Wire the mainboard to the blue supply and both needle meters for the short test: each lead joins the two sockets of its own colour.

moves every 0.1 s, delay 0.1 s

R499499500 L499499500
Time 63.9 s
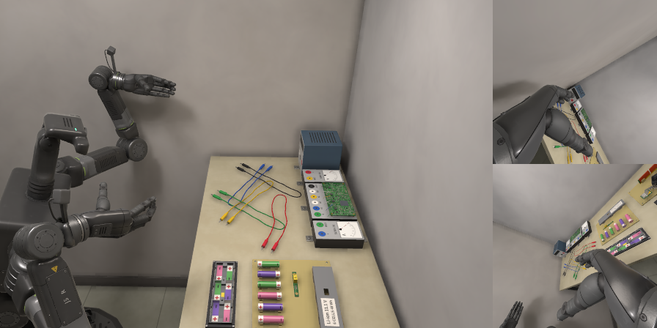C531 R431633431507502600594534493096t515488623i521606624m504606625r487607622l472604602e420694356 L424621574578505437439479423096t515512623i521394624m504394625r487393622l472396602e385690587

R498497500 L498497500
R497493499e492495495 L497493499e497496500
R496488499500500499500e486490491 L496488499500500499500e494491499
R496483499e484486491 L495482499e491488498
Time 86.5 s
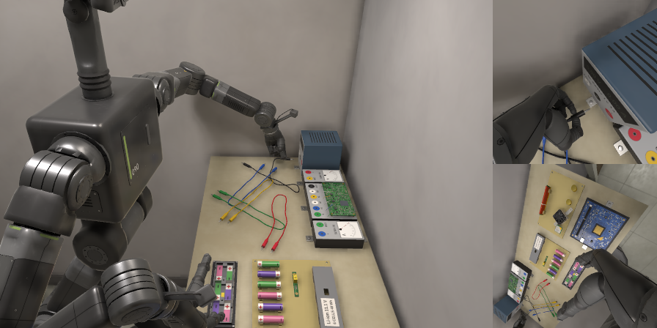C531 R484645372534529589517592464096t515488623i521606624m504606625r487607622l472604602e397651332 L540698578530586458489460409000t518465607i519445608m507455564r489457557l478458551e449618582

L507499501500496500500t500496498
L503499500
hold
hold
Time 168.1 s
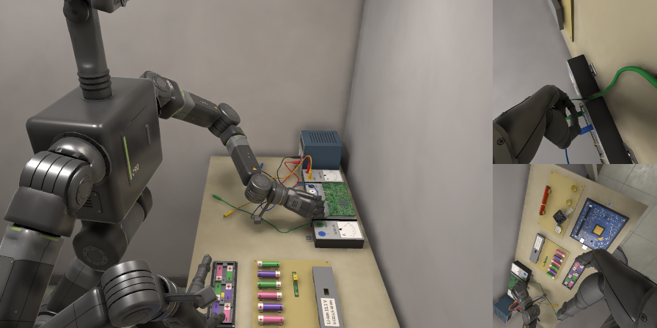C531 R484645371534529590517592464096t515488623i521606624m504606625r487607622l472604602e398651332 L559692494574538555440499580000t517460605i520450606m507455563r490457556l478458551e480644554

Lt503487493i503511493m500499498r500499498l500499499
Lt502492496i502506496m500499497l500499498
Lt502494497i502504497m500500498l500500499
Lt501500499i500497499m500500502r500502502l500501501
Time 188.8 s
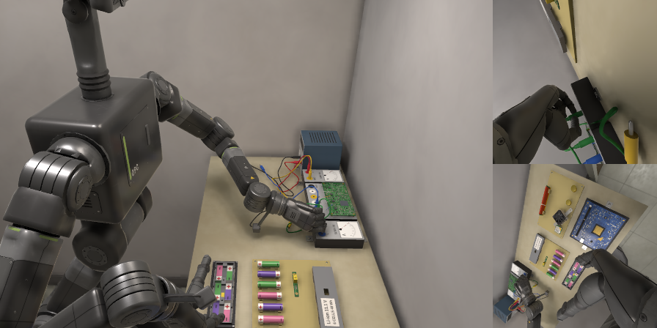C531 R484645371534529590517592464096t515488623i521606624m504606625r487607622l472604602e397651332 L559694482582534546452499587000t516464606i518444609m506455563r490457556l478458551e475654548

L497512503
L501500501500500501500
hold
hold
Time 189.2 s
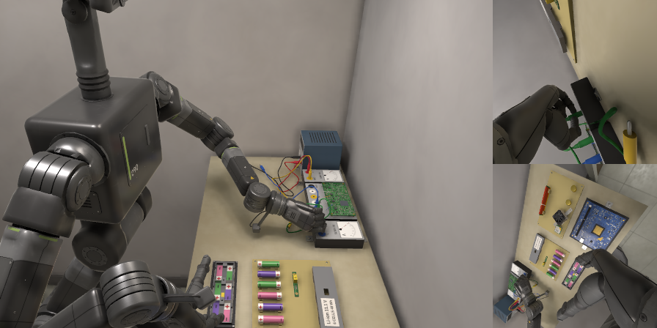C531 R483645371534529590517592464096t515488623i521606624m504606625r487607622l472604602e397651332 L559694482582535546452499587000t516463606i518444609m506455563r490457556l478458551e474654548

Lt503483489m500500499
hold
hold
L499499500501500501500
L500497500t502487492i503514491
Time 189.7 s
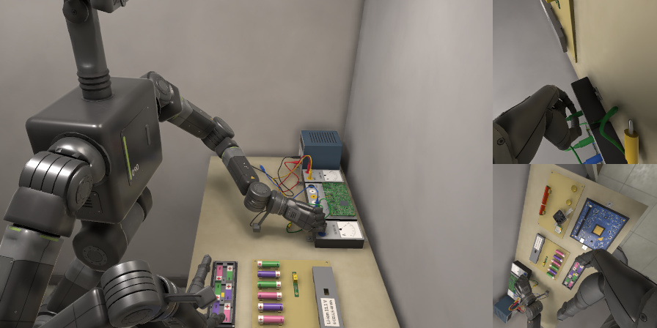C531 R484645371534529590517592464096t515488623i521606624m504606625r487607622l472604602e397651332 L560694482582535546452498587000t517464606i518444609m507455562r490457556l478458551e475654548

L500497500t501495498i501505498
Lt500501500i500499500
Lt500502500
Lt500502500i500498500
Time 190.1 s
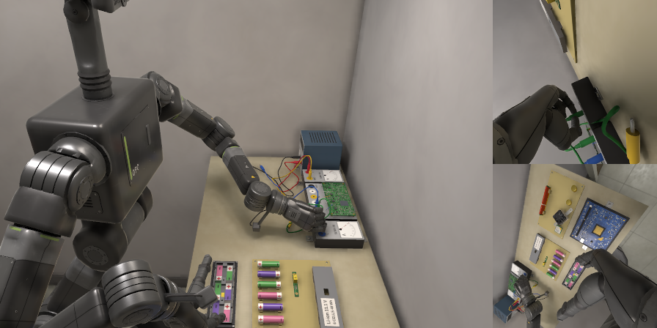C531 R484645371534529590517592464096t515488623i521606624m504606625r487607622l472604602e397651332 L559694481581535546452497587000t517464606i519444609m507455562r490457556l478458551e475654548

Lt500503500i500498500
Lt500505500i499493499m500501502r500501501l500501501
Lt500506501i499493499m500501506r500500503l500500503
Lt500502500i499495499m500500507r500502506l500501504
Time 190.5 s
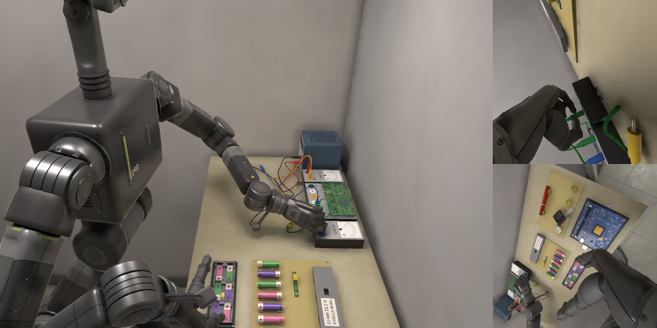C531 R484645371534529590517592464096t515488623i521606624m504606625r487607622l472604602e397651332 L559693481581535546452497587004t517467606i518441609m507455562r490457556l478458551e475654548

Lm500500506r500501503l501503504
Lm500500506r500503504l501502505
L499499500t501500500i500501500r500502504
L496499498
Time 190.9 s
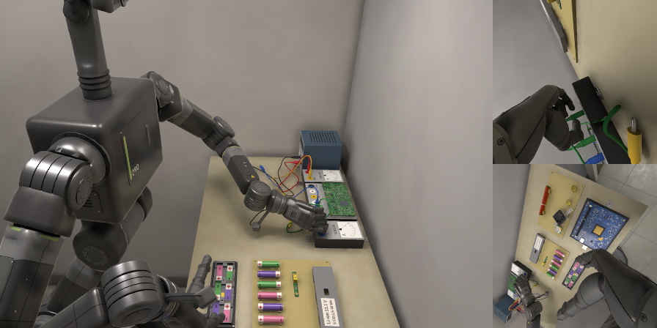C531 R484645371534529590517592464096t515488623i521606624m504606625r487607622l472604602e397651332 L559693482581535546452497587009t517470606i517435608m507456571r490459561l478461556e475654548

L492497497m500500501r500500502l500500502
L487494496499499500500r500499501
L482489498498497502500r500499501
L479485502495494505500m500500501
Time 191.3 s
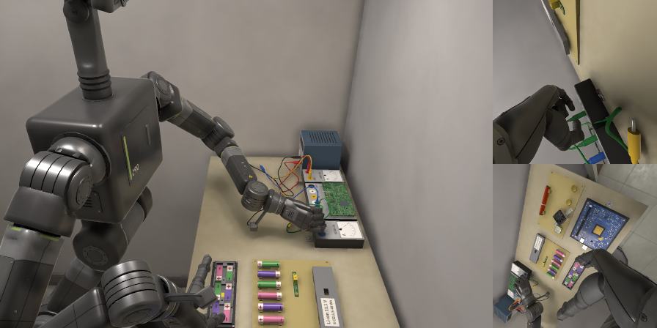C531 R484645371534529590517592464096t515488623i521606624m504606625r487607622l472604602e397651332 L557693481581535546451497587009t518470607i518436608m507456573r490461565l478461559e474654548

L478485507490488509500l501500500
L479488512486483513500
L482494516482480515500
L485498519480479514500e495499505
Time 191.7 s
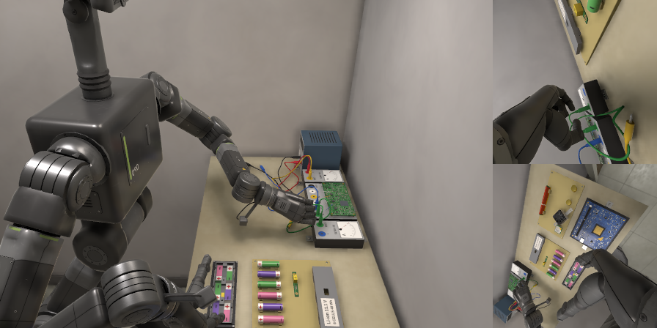C531 R484645371534529590517592464096t515488623i521606624m504606625r487607622l472604602e397651332 L548688483570549552440502580009t518470607i518436608m507456574r490460566l479461560e472654550

L488501521479479513500
L490503522478480511500
L492503522477480510500
L493503521477481508500
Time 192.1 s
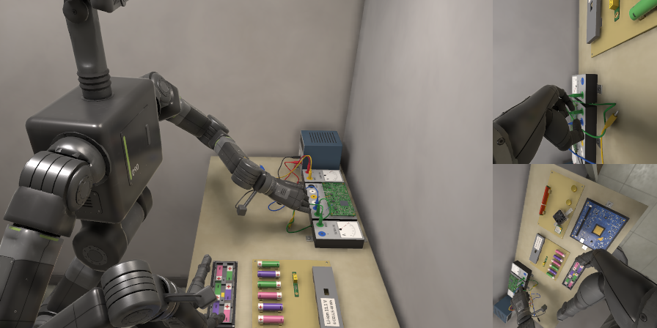C531 R484645371534529590517592464096t515488623i521606624m504606625r487607622l472604602e397651332 L541689490544575550419509558009t518470607i518436608m507456574r490460566l479461560e469654553

L495502521476481506500
L497502521476482504500
L499502521476482502500
L500502521476483500500
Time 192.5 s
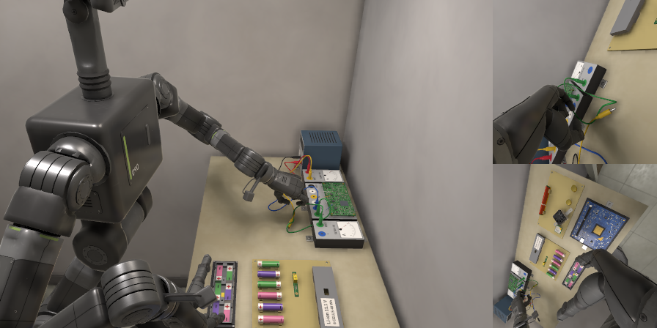C531 R484645371534529590517592464096t515488623i521606624m504606625r487607622l472604602e397651332 L538690497527590534408514535009t518470607i518436608m507456574r490460566l479461560e462652558

L500504521476483498500
L500507520476483497500
L501511518477484495500e474497511
L501514515479486494500e474501506
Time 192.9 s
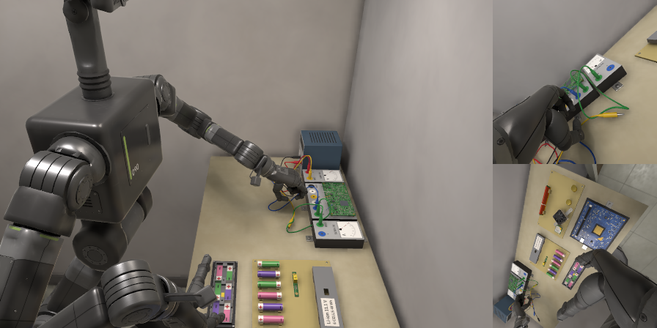C531 R484645372534529590517592464096t515488623i521606624m504606625r487607622l472604602e397651332 L538692504522597508403522507009t518470607i518436608m507456574r490460566l479461560e453650565

L501516511484489495500
L501515506490493496500
L502511503495496498500
L501507500
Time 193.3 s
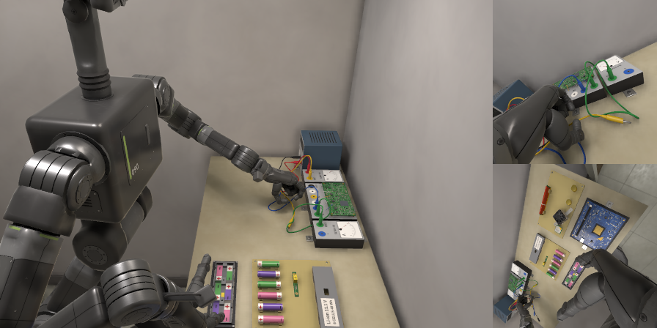C531 R484645372534529590517592464096t515488623i521606624m504606625r487607622l472604602e397651332 L538698509529595487405527482009t518470607i518436608m507456574r490460566l479461560e444652566

hold
L501501500
hold
hold
hold
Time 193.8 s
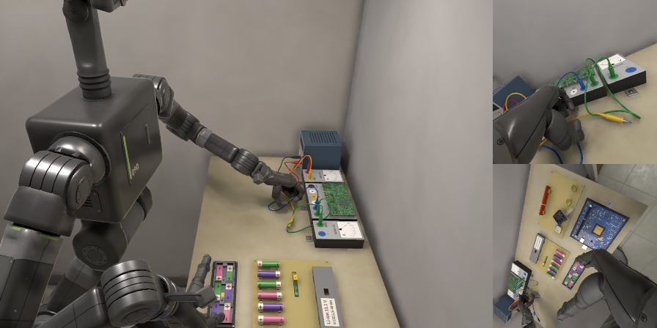C531 R484645372534529590517592464096t515488623i521606624m504606625r487607622l472604602e397651332 L539700509530594486406527481009t518470607i518436608m507456574r490460566l479461560e443653565

hold
hold
L501500499
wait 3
L503502501
L505504501
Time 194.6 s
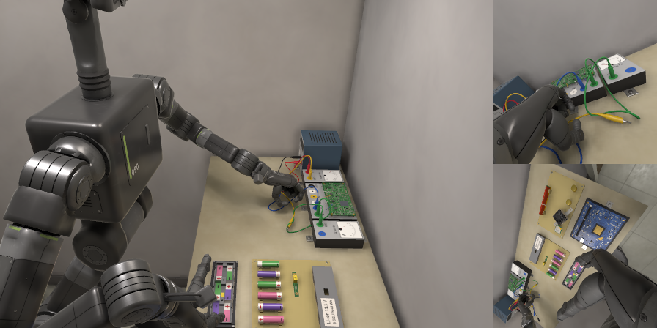C531 R484645372534529590517592464096t515488623i521606624m504606625r487607622l472604602e397651332 L539700509530594486406527481009t518470607i518436608m507456574r490460566l479461560e443653565

L507506501499501499500
L506507501
L504509501
L502510500
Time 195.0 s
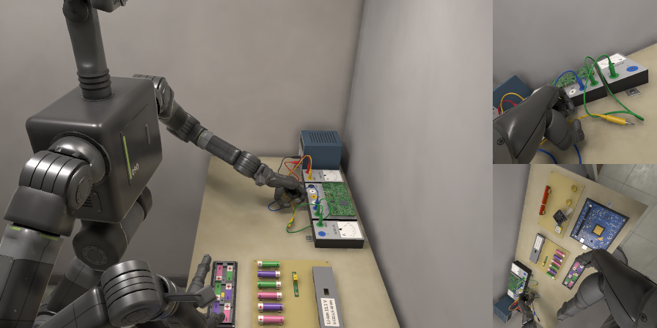C531 R484645372534529590517592464096t515488623i521606624m504606625r487607622l472604602e397651332 L541702509531594485406528481009t518470607i518436608m507456574r490460566l479461560e444654564

L501509500
L500507500
hold
hold
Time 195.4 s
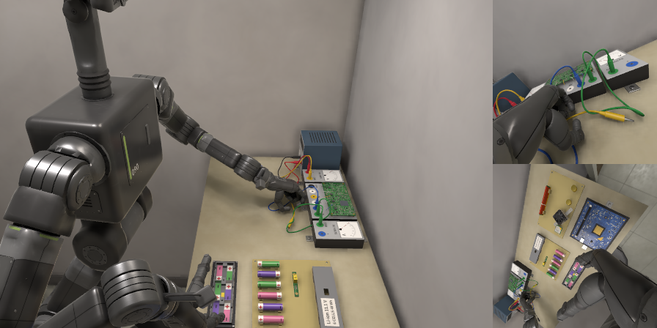C531 R484645372534529590517592464096t515488623i521606624m504606625r487607622l472604602e397651332 L541705509531594485406528481009t518470607i518436608m507456574r490460566l479461560e443656562

L501500500
Lt500495500i501505500
hold
Li501505500
Li501505500
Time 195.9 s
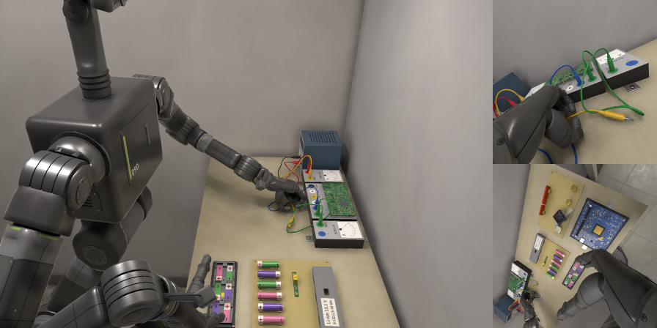C531 R484645372534529590517592464096t515488623i521606624m504606625r487607622l472604602e397651332 L541706509531594485406528481003t518466607i518440608m507456574r490460566l479461560e443656562

Li500505500
Lt500498500i500505500
Lt499497500i500505500
Lt500497500i501505499
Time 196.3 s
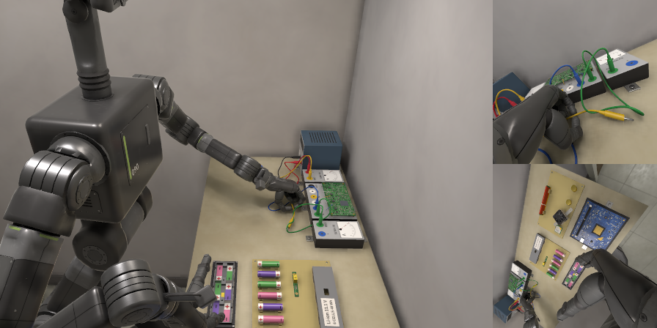C531 R484645372534529590517592464096t515488623i521606624m504606625r487607622l472604602e397651332 L541706509531594485406528481000t518465607i519445608m507456574r490460566l479461560e443656562

Lt500497500i501505499
Lt500495499i501505498
hold
Lt500499499i500501499
Lt500497498i500504497m500500499l500500499
Lt501494497i501506496m500500497r500500497l500500497
Lt501494497
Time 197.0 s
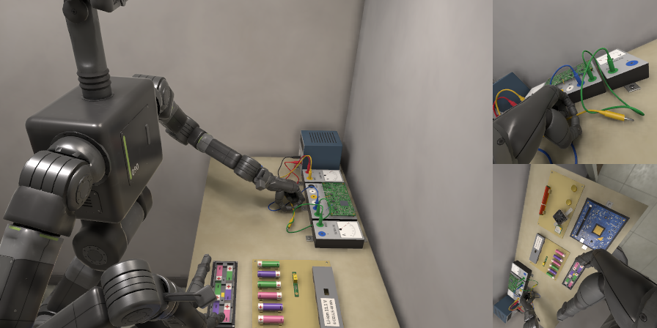C531 R484645372534529590517592464096t515488623i521606624m504606625r487607622l472604602e397651332 L541706509531594485406528481000t517462607i519449609m507456574r490460566l479461560e443656562

Lm500500497r500500497l501500497
Lm500500497r500500497l501499498
Lm500500497l501499498
Lm500500497r500500497l500500498
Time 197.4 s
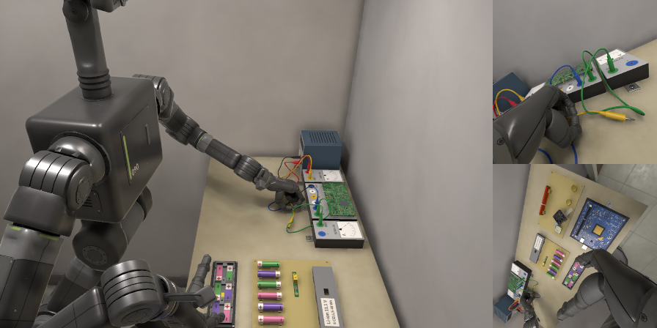C531 R484645372534529590517592464096t515488623i521606624m504606625r487607622l472604602e397651332 L541706509531594485406528481000t518461607i519450608m507456569r490460561l479460555e443656562

L500500501t500494497i501506496m500500497l500500498
L498499504500501501500t501493496i502507495m500500497r500499497l500500498
L494498509500502502500m500500497l500499498
L485497519500506504500m500500497r500499498l500499498
L479496527499510506500r500499498
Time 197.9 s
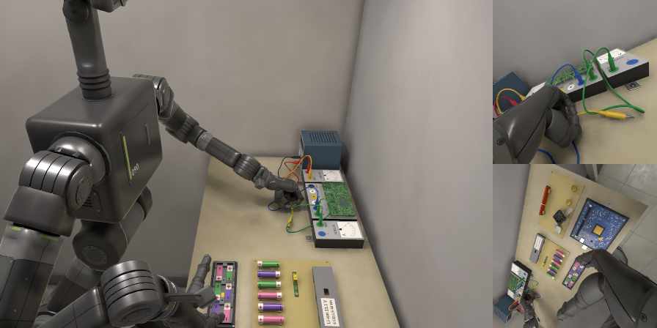C531 R484645372534529590517592464096t515488623i521606624m504606625r487607622l472604602e397651332 L540706510530594484405527482000t518460606i519450607m507456565r490459558l479460553e442654564

L481496524499510506500m500499498l500499499
L489497515499507505500r499499499
L496498505r499498499
hold
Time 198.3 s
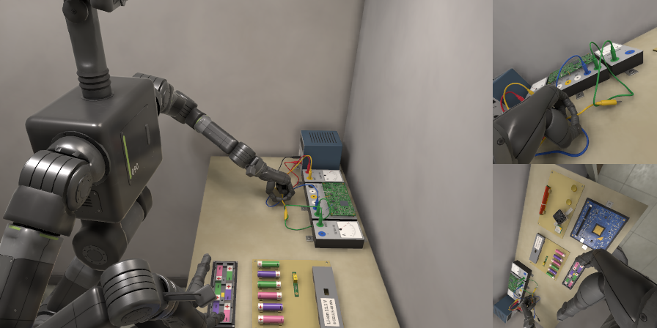C531 R484645372534529590517592464096t515488623i521606624m504606625r487607622l472604602e397651332 L533704519521596480402520493000t518460606i519450607m507455563r490458556l478458551e441639575

hold
L501500500
hold
hold
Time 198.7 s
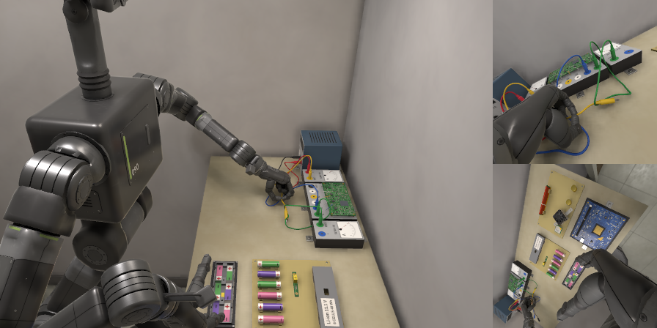C531 R484645372534529590517592464096t515488623i521606624m504606625r487607622l472604602e397651332 L532704519520596480402519494000t518460606i519450607m507455563r490457556l478458551e441638575

hold
L500499501
L499498502
L494496505500501501500
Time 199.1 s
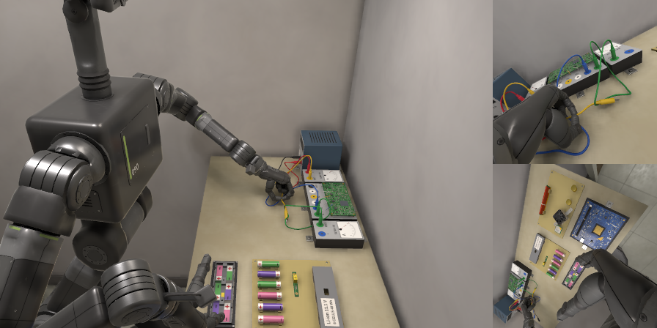C531 R484645372534529590517592464096t515488623i521606624m504606625r487607622l472604602e397651332 L532704519520596480402519494000t518460606i519450607m507455563r490457556l478458551e441638576

L490495510499501502500
L484495515499501503500e498468514
L480496519499501504500e498462515
L477497521499501505500
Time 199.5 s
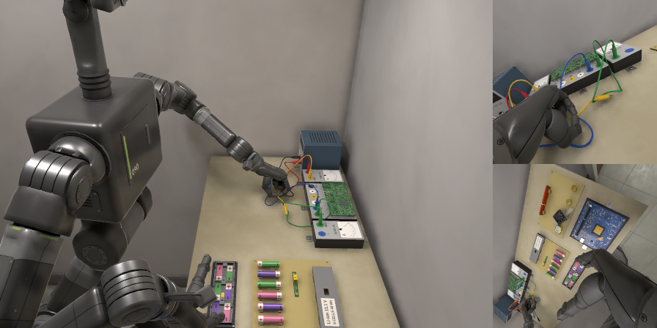C531 R484645372534529590517592464096t515488623i521606624m504606625r487607622l472604602e397651332 L528703523518596479402517495000t518460606i519450607m507455563r490457556l478458551e440631579

L477498521499501505500
L479499518499501505500e504459509
L483500513499501504500e504468506
L485500510499501504500e497480504
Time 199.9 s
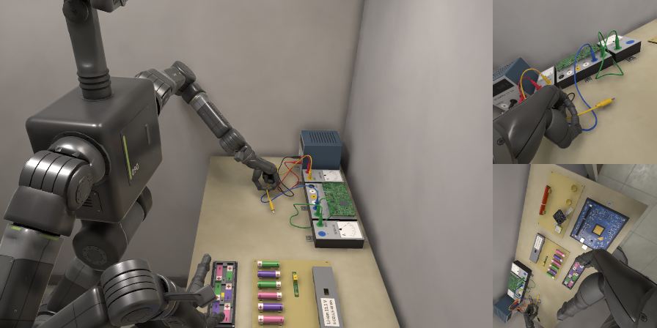C531 R484645372534529590517592464096t515488623i521606624m504606625r487607622l472604602e397651332 L519702531512597478401511496000t518460606i519450607m507455563r490457556l478458551e440615584

L482501510499501504500e484491503
L475501513499501504500e464503501
L469501514498501504500e446515497
L468500512498500504500e439522492
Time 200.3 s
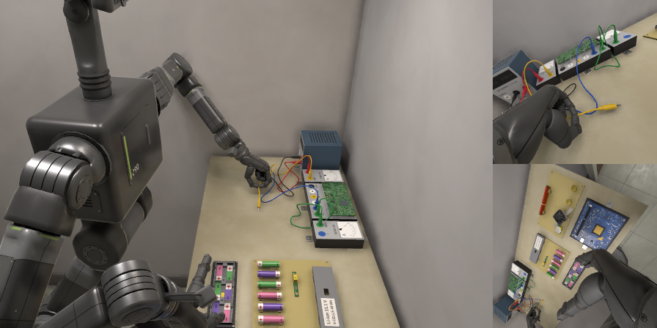C531 R484645372534529590517592464096t515488623i521606624m504606625r487607622l472604602e397651332 L511702535506597476400506497000t518460606i519450607m507455563r490457556l478458551e434610585

L469501508498500503500e442524487
L471502506499501502500e448521484
L476502505499501502500e457517484
L484501503e472509489
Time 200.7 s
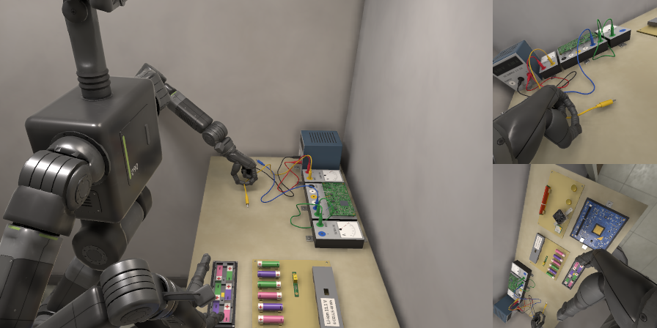C531 R483645372534529590517592464096t515488623i521606624m504606625r487607622l472604602e397651332 L498703539502596474400502497000t518460606i519450607m507455563r490457556l478458551e412619581

L492501501499500501500e486506493
L498500500e495501498
Le499499500
hold
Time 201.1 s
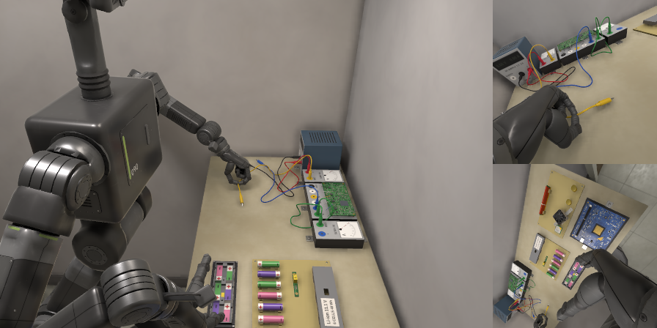C531 R484645372534529590517592464096t515488623i521606624m504606625r487607622l472604602e398651332 L494703540501596472400500497000t518460606i519450607m507455563r490457556l478458551e404622577

hold
hold
L499504498e497507496
L498509497e494512494
